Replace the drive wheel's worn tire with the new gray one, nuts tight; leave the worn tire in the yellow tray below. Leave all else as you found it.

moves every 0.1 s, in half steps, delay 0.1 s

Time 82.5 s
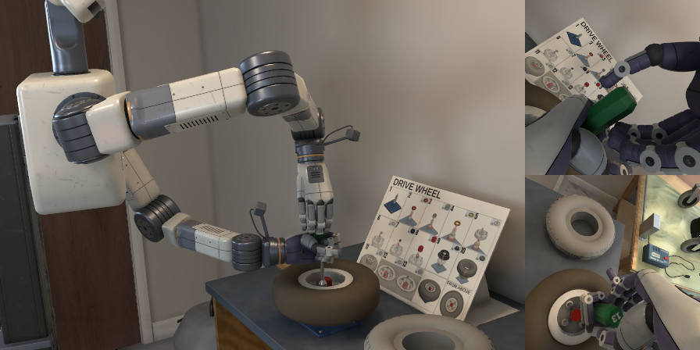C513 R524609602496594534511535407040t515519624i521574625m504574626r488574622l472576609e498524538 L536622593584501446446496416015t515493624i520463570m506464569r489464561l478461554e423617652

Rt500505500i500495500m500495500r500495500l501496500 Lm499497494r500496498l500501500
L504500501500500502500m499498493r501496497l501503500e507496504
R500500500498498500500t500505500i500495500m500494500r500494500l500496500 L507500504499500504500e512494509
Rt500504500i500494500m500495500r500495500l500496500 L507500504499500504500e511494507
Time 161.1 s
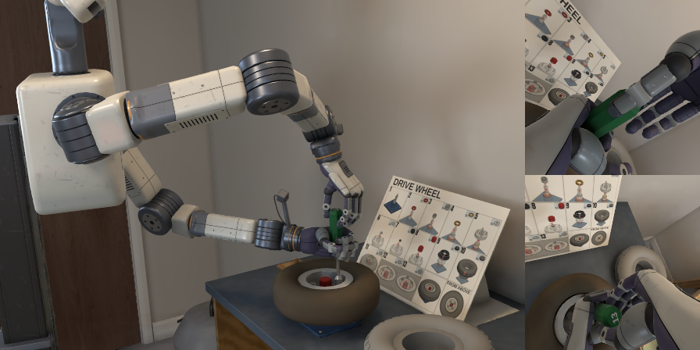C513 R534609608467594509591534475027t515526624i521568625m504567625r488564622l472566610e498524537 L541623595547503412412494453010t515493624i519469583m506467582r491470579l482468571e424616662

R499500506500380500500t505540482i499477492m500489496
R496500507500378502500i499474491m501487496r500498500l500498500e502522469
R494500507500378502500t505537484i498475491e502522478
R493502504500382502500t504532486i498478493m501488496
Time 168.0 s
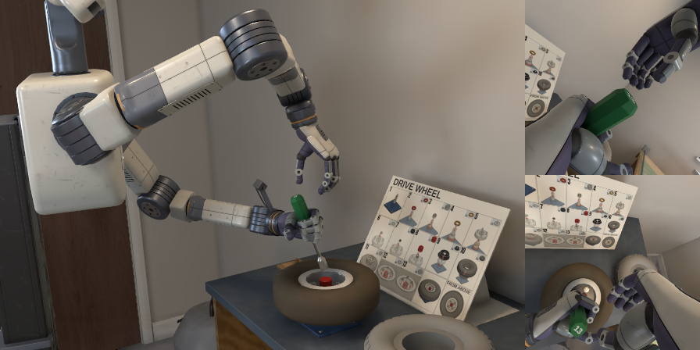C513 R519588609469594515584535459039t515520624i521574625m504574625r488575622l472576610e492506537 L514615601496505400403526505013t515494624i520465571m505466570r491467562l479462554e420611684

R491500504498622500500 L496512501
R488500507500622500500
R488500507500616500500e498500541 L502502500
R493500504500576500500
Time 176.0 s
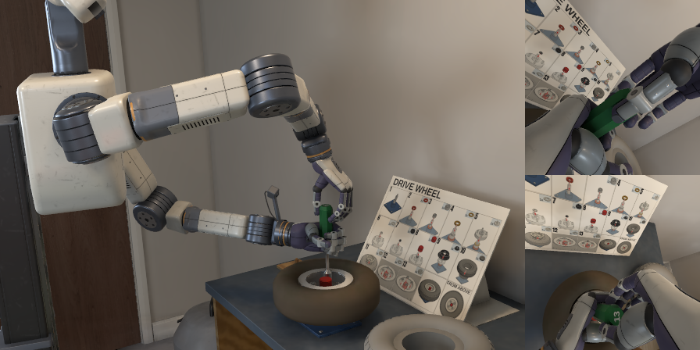C513 R528609617466594498594534505026t515528624i522568625m504569626r488562622l473564610e499527540 L535623604546503412412495453011t515493624i520469583m505467582r491470579l482467571e418616672

R495500503500382502500e503524474
R495500503500380502500
R495500503500380502500
R493500502500380500500e503536497
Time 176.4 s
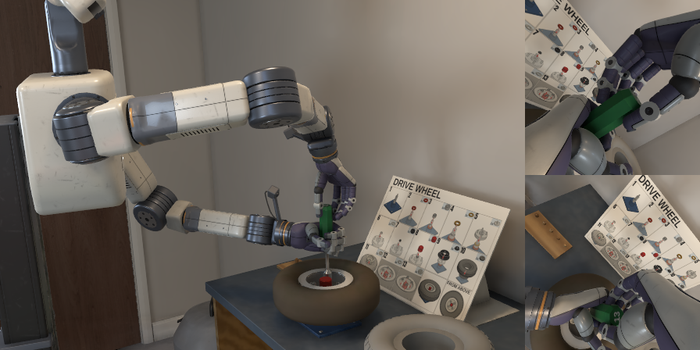C513 R528609617479594473560534573026t515528624i522568625m504569625r488562622l473564610e499533536 L535623604546504411412495453011t515493624i520469583m505467582r491470579l482467571e419616672

R494500499500380500500
R492500498500380502500
R492500498498380501500e503532528
R495500497498380500500e501520535
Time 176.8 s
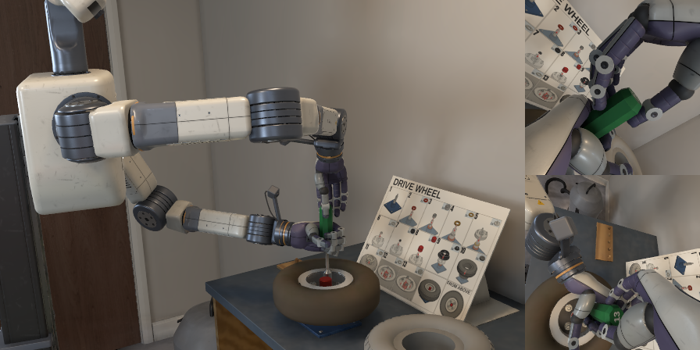C513 R528609617505594467487534593026t515528624i522568625m504569625r488562622l473564610e500541539 L535623604546504412412495453011t515493624i520469583m505467582r491470579l482467571e418616672

R495500495498378500500t501521493i499487496m501491497
R497500495498380500500
R498500493498378500500e496506538
R500500494498380500500t502523492i499486496
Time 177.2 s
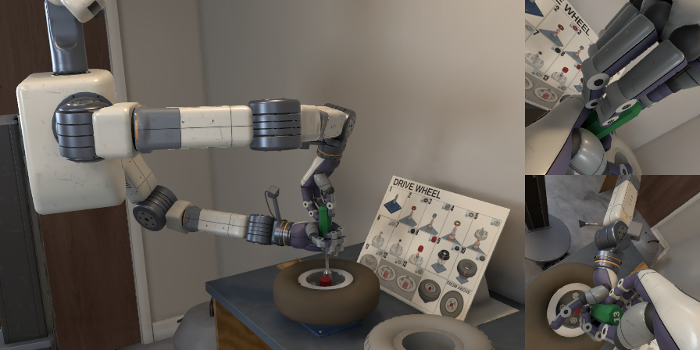C513 R527609617528594481422534553026t515528624i522568625m504569625r488562622l473564610e500544546 L535623604546503412412495453011t515493624i520469583m505467582r491470579l482467571e418616672

R500500492499380498500t502524492m500490497
R501500494500380498500e499492529
R503500495500378498500
R505500495499382498500
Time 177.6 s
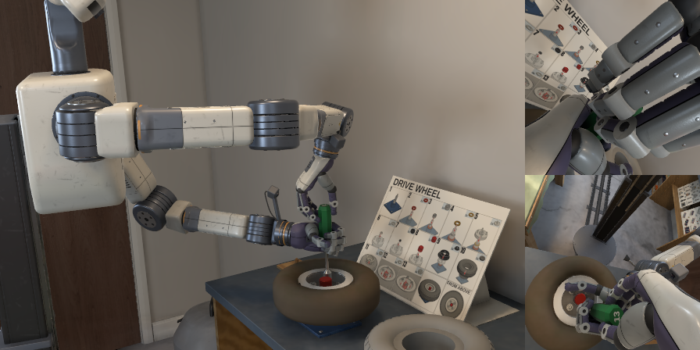C513 R527609617533594509409534477025t515528624i521568625m503568625r488562622l473564610e499543551 L535623604546503411412495453011t515493624i520469583m505467582r491470579l482467571e419616672

R505500495499380498500e499484510
R504500499498406500500 L500500500
R502498500500448500500
Rt501522492m501491497
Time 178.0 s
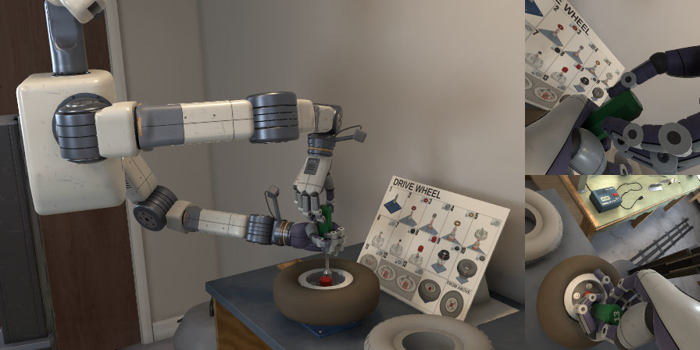C513 R528609617519594528446534423025t515528624i521568625m503568625r488562622l473564610e499541553 L535623604546503411412495453011t515493624i520469583m505467582r491470579l482467571e418616672

hold
hold
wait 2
R500498502
hold
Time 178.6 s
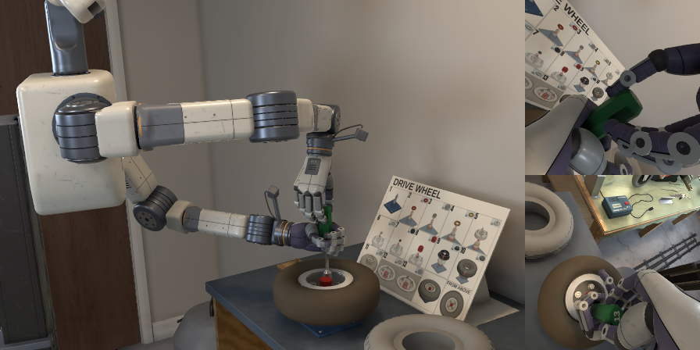C513 R528609617518594528448534421025t515528624i521568625m504568625r488562622l473564610e499541553 L535623604546503412412495453011t515493624i520469583m505467582r491470579l482467571e418616672

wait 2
R500498500500502498500t500512497i499493499m500495499
R500498500500508498500t501500500i500499500m500499500
R500500502502528499500t500498500i500502500m500502500r500502500l500502500
R500500502502552500500t500496500i500504500m500504500r500505500l500505500
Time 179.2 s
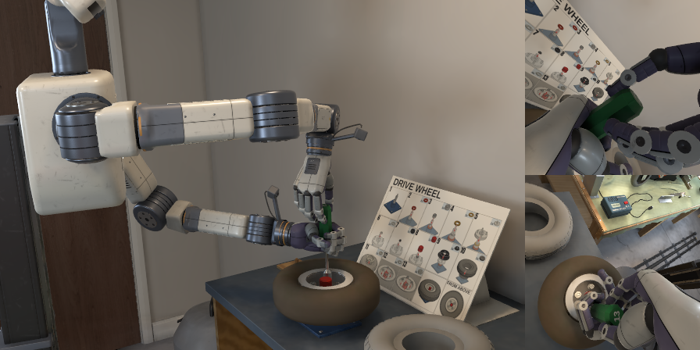C513 R528609617520594527445534424028t516526624i521569626m503569626r488562622l473564610e499541552 L535623604546503412412495453011t515493624i520469583m505467582r491470579l482467571e418616672

R497500503500582500500t499494500i500506500m500506500r500511500l500511500e500508500
R497500505500604500500t500494500r500511500l500510500
R496500507500616500500t500496500i500501500m501501500e501504488
R499502504500620500500t500499500e503506480
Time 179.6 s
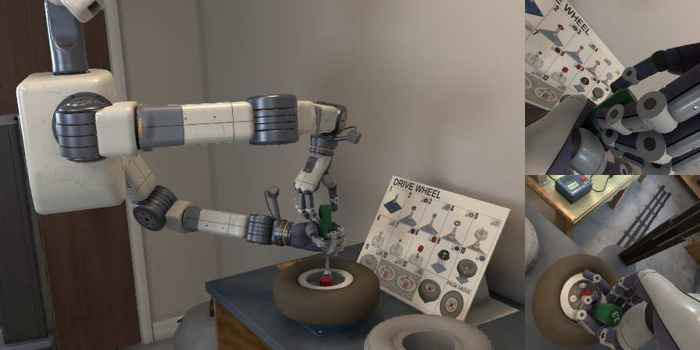C513 R528609617532594512412534468040t515520624i521575626m503575626r488573622l473575610e499543552 L535623604547504412412495453011t515493624i520469583m505467582r491470579l482467571e418616672

R499500506500622500500
R501500504502620500500e505502466
R501500504502620500500
R503500503500618500500
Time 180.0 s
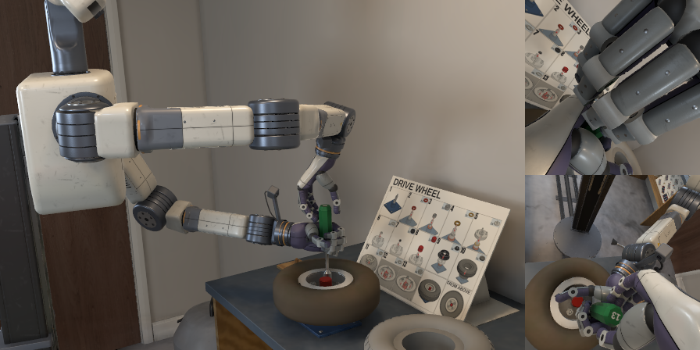C513 R528609617530594484417534544039t515520624i521574626m504574626r488575622l473576610e500543545 L535623604546503412412495453011t515493624i520469583m505467582r491470579l482467571e418616672

R503500505500618500500e502484461
R505500503500620500500
R506498501500620500500
R506500501500620500500e498468475
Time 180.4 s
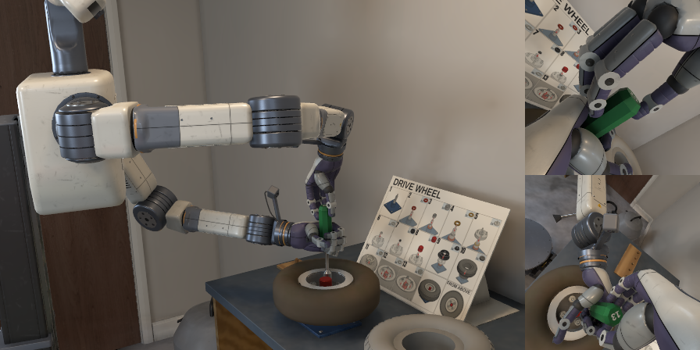C513 R528609617508594467477534591039t515520624i521574626m504574626r488575622l473576610e500540538 L535623604546503411412495453011t515493624i520469583m505467582r491470579l482467571e418616672

R506500500500620500500
R504500499500618500500e497456495
R505500497500616500500
R505498497500618498500
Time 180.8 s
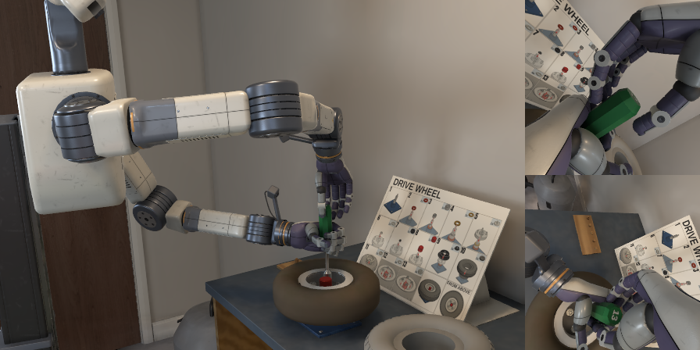C513 R528609617481594471551535579039t515520624i521574626m504574626r488575622l473576610e499532537 L535623604546504412412495453011t515493624i520469583m505467582r491470579l482467571e418616672

R503500497500620498500e496468515
R503500497500620500500
R503500495500620500500e496478530
R501500494500622500500
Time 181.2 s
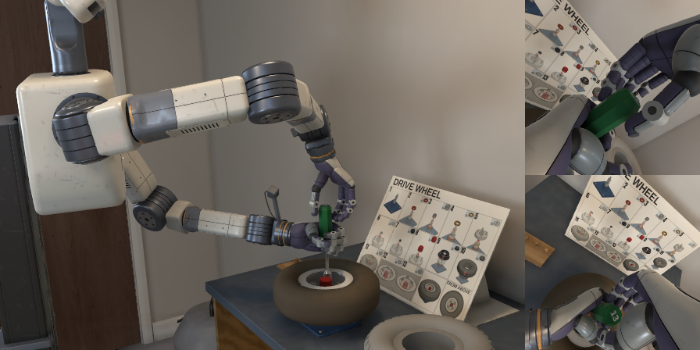C513 R528609617466594494592534516039t515520624i521574626m504574626r488575622l473576610e499527541 L535623604546503411412495453011t515493624i520469583m505467582r491470579l482467571e418616672

R499500496500620500500e497488536
R497500495500622500500
R497498495500622500500e496496538
R495500495500620500500
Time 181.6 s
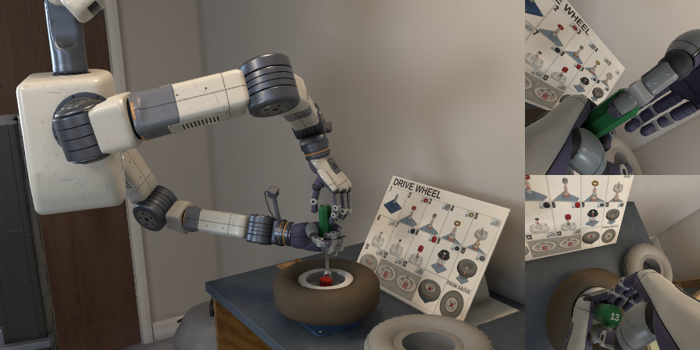C513 R528609617473594521574534442039t515520624i521574626m504574626r488575622l473576610e498526548 L535623604546503412412495453011t515493624i520469583m505467582r491470579l482467571e418616672

R497500497500620500500
R494502499500614500500e499514529
R496502499500578500500
R498500500
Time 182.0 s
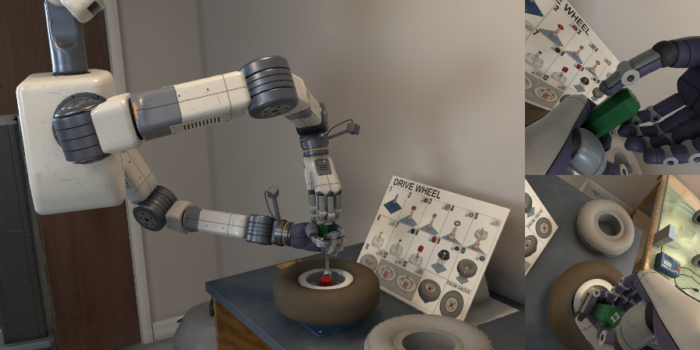C513 R528609617497594534510534407039t515520624i521574626m504574626r488575622l473576610e498527553 L535623604546503412412495453011t515493624i520469583m505467582r491470579l482467571e418616672

hold
R500500500500500500500
R500500500
hold
R500500500500498500500t500505500i500494500m500494500r500494500l500492499
R500500500500494500500l500491499
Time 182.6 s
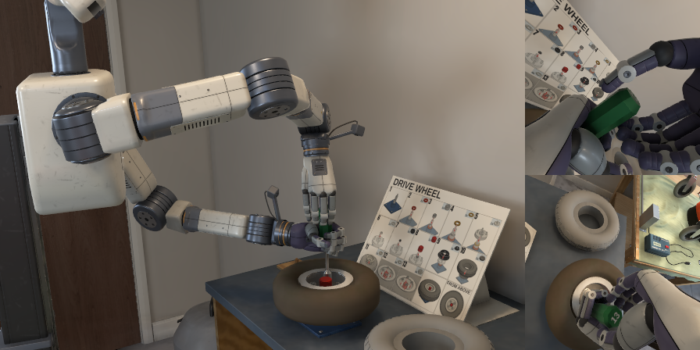C513 R528609617499594534503534406039t515520624i521574626m504574626r488574622l473576610e498528553 L535623604546503412412495453011t515493624i520469583m505467582r491470579l482467571e418616672

R502500500500482500500t500505500i500494499m500494499r500494500l500496500
R502498500500464500500t500504500i500495499m500495499r500495500l500498500
R504498501500438500500t501511498i499494499r500494500l500496500
R506500501500410500500t502523493i499488497m500494498e501490480
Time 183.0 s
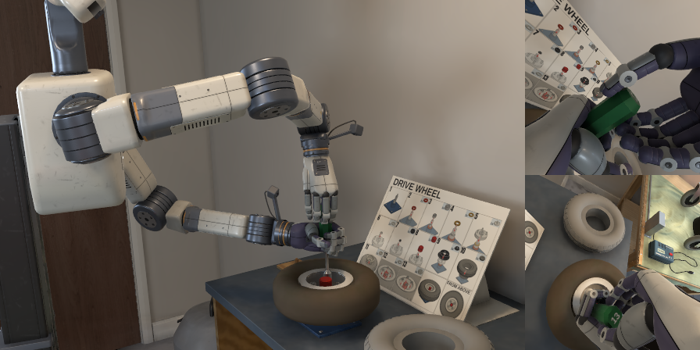C513 R528609617493594534519534408029t515524625i522568625m504567626r488566622l473568609e498527552 L535623604546503412412495453011t515493624i520469583m505467582r491470579l482467571e418616672

R505500503500390500500t503533487i499483494m500491496
R503500505500382500500t502529489i499483495e502490469
R503500505500380500500t502528489i499482494m501488496r500498500l500498500
R500500506500380500500t502530488i499480494m501487496e502500461
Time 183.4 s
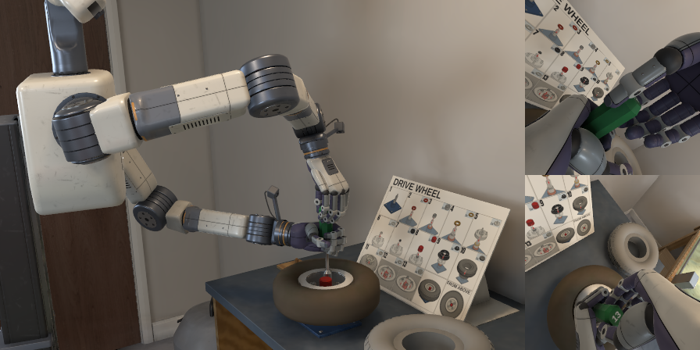C513 R528609617472594519577534446025t516528624i521568625m504568625r488563622l473565609e498526546 L535623604546504412412495453011t515493624i520469583m505467582r491470579l482467571e418616672

R500500506500380500500t502531488
R499500506501380502500t501528489i499481494e503512466
R497500505501380502500t501524491i499484495m501488496
R495500505501380502500t500520493i500486496m501491497
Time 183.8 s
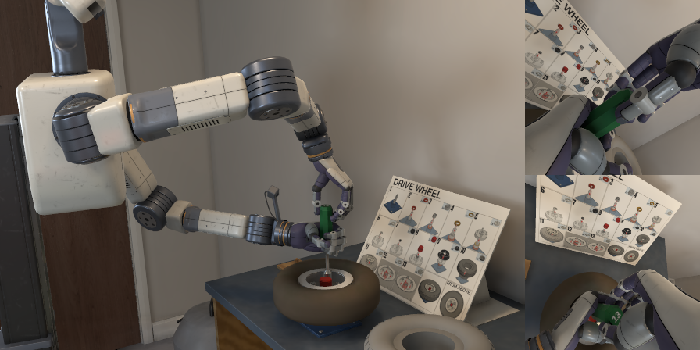C513 R528609617467594492592534521025t516528624i521568625m504568626r488561622l473563609e499528539 L535623604546503412412495453011t515493624i520469583m505467582r491470579l482467571e418616672

R493500504500382502500t500517495i500488497e503530480
R493500502500382502500t500516495
R494500500500384502500t499514496i499489497e503534497
R494502500500382502500m500492497
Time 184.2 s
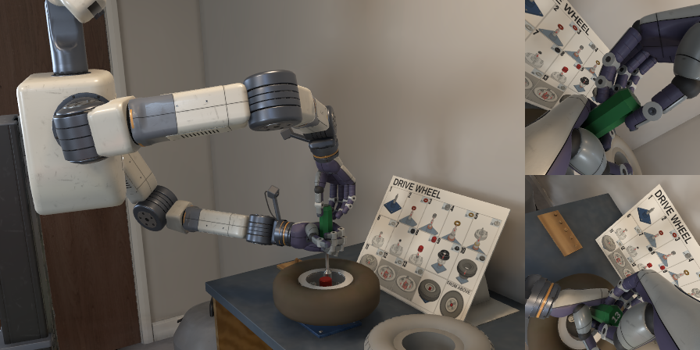C513 R528609617483594470547534581026t516527624i522567625m504568626r488561622l473563609e500534536 L535623604546504412412495453011t515493624i520469583m505467582r491470579l482467571e418616672

R494500500500380500500t500518495i499489497m500491497
R494500499500378500500t501522493i499487497e500532523
R495500497498380500500t501525492i499486496m501490497
R495500497498378500500 L500500500
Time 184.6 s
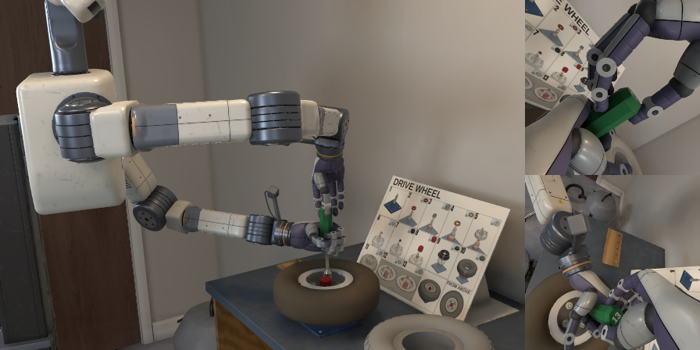C513 R528609617510594468472534590026t515527624i521567625m504568626r488561622l473563609e500541540 L535623604546504412412495453011t515493624i520469583m505467582r491470579l482467571e418616672

R495500495498380500500t501524492e501514544
R498500493498380500500t501522493
R500500492498380500500t501520494i499487497m500490497e496498538
R500500494498380500500t501519494i499488497e495498534
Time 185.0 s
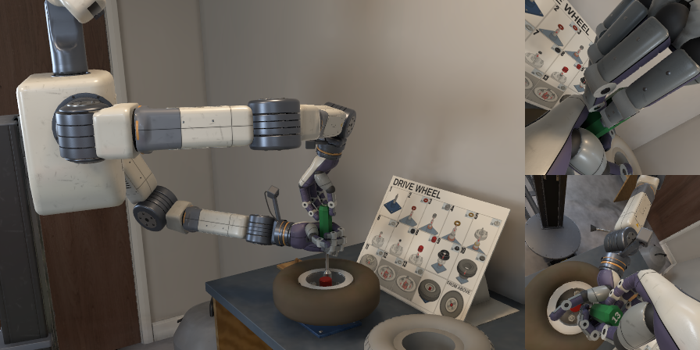C513 R527609617531594486414534539025t515527624i521567625m504568626r488561622l473563609e500544547 L535623604546503412412495453011t515493624i520469583m505467582r491470579l482467571e418616672

R501500494499380498500t501518495m500491497
R503500495499380498500t500517495i499489497e496492522
R505500495500380498500t500516495i500490497m501492497
R505500497500380498500t500515496e499484510
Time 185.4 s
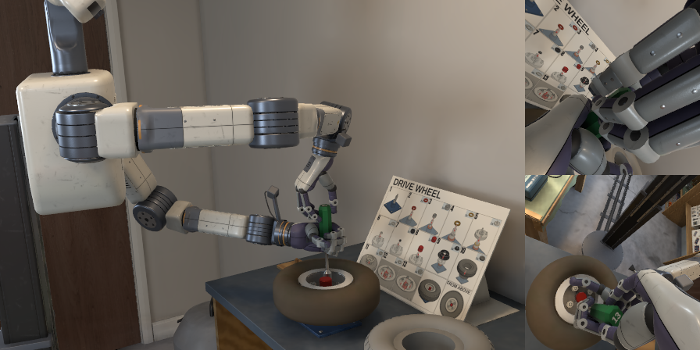C513 R528609617531594514414534463026t515527624i521567626m503568626r488561622l473563609e499543552 L535623604546503412412495453011t515493624i520469583m505467582r491470579l482467571e418616672

R505500497500396498500
R502500499498438500500t501520494i499489497m501492497
Rt501522493i499488497m500491497
hold
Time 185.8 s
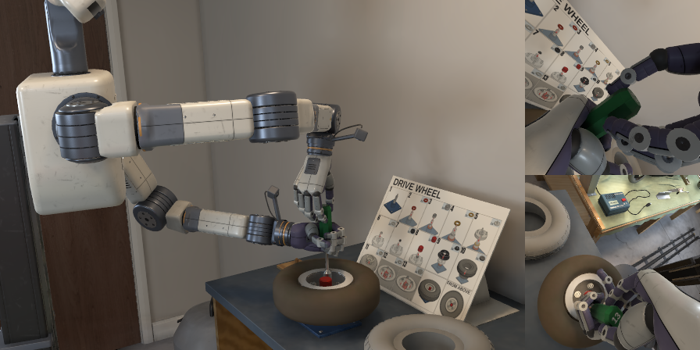C513 R528609617518594528448534421026t515526624i522566625m504567626r488561622l473563609e499541553 L535623604546504412412495453011t515493624i520469583m505467582r491470579l482467571e418616672

Rt501522493
R500500502502500499500t501519494i499489497m501492497
R500500500502502499500t500508498i500495499m501497499
R500500500502506499500t500499500i500501500m500501500r500501500l500501500
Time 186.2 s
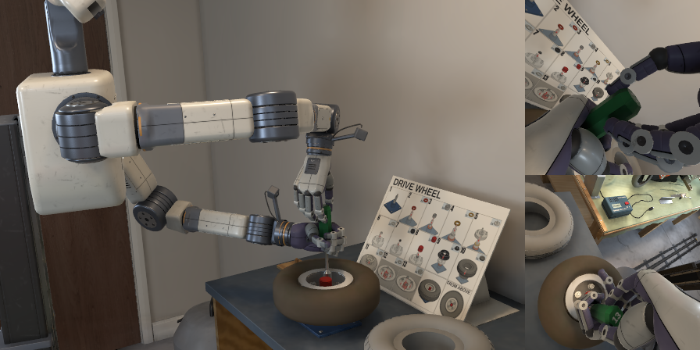C513 R528609617519594528448534421026t515526624i522567626m504568626r488561622l473563609e499541552 L535623604546503412412495453011t515493624i520469583m505467582r491470579l482467571e418616672

R500500502500524500500t500497500i500503500m500503500r500503500l500503500
R499500504500546500500t500496500i500505500m500505500r500505500l500505500
R497500503500576500500t500494500i500506500m500506500r500511500l500511500e500506500
R497500503502600500500t501496500m500504500r500511500l500510500
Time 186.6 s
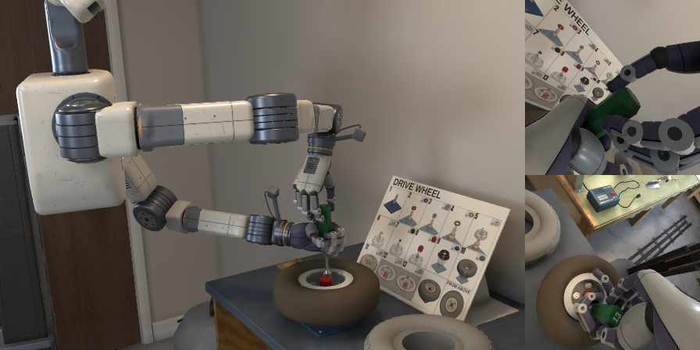C513 R528609617526594521427534440036t514522624i522572626m504573626r488567622l472569609e499542553 L535623604546503412412495453011t515493624i520469583m505467582r491470579l482467571e418616672

R497500503500616500500i499502500m500501500e502506486
R499502504500620500500
R500500506500620500500l500501500
R500498506500620500500e504498470
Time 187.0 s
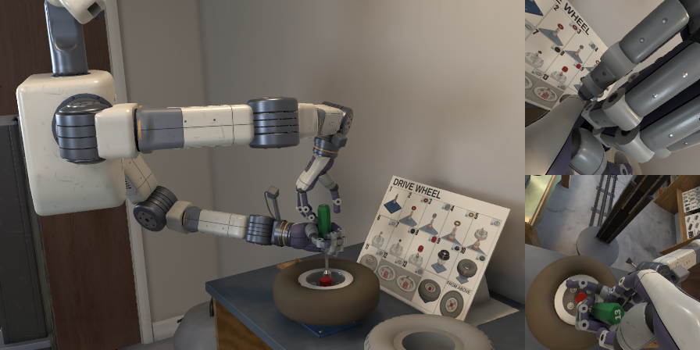C513 R528609617534594495407534512040t515519624i521574626m504574626r488575622l472576609e499544549 L535623604546503411412495453011t515493624i520469583m505467582r491470579l482467571e419617673

R500500506500620500500
R503500505500620498500e502486459
R503500503500620500500
R506498501500620500500
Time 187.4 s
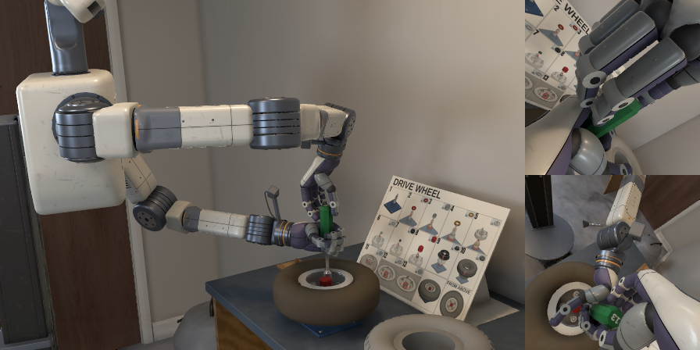C513 R528609617520594471447535577040t515519624i521574626m504574626r488575622l472576609e500542542 L535623604546504411412495453011t515493624i520469583m505467582r491470579l482467571e418616672

R505500503502620500500e500476467
R505500503502618499500
R506500500500618500500e497460481
R504500499500616500500
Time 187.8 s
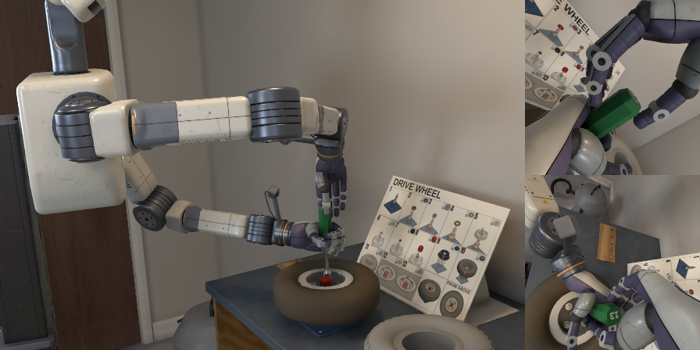C513 R528609617492594466521534591040t515519624i521574626m504574626r488575622l472576609e500536537 L535623604546504412412495453011t515493624i520469583m505467582r491470579l482467571e418616672

R505498497500616500500
R505500497502620500500e497464505
R503500495502622500500
R503500497500620500500e495466526
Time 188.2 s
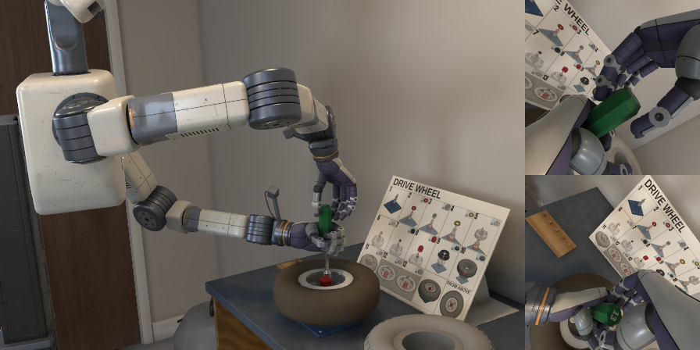C513 R528609617470594483581534547040t515519624i521574626m504574626r488575622l472576609e499529537 L535623604546503412412495453011t515493624i520469583m505467582r491470579l482467571e418616672

R501500496500620500500
R501500496500620500500
R499500496500620500500e497490536
R500500494500620500500
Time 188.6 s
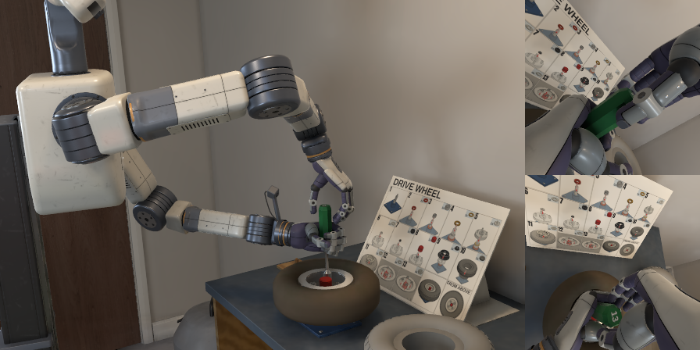C513 R528609617467594511589534471040t515519624i521574626m504574626r488575622l472576609e498526544 L535623604546503412412495453011t515493624i520469583m505467582r491470579l482467571e418616672

R497500495498620500500
R495500495500620502500e498504539
R495500497500622500500
R496500499500618500500
